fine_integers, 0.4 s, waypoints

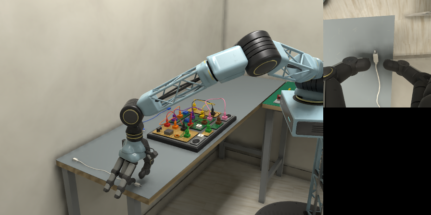R 755 432 31, 0 0 -100, 51 86 0, 23, tips 0 -25 158, 30 125 157, 0 22 160, -30 124 158. Base. Camera 443 1474 739, 18 -92 -36, -98 -19 -3
75480,43227,3119,8264,30281,21,2328,0,-2469,15761,3034,12464,15703,0,2189,16000,-3034,12377,15790,0,0,0

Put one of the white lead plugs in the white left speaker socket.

75767,42754,222,6878,30622,66,2351,0,-2408,15769,3034,12571,15658,0,2215,16013,-3034,12521,15720,-3,0,3
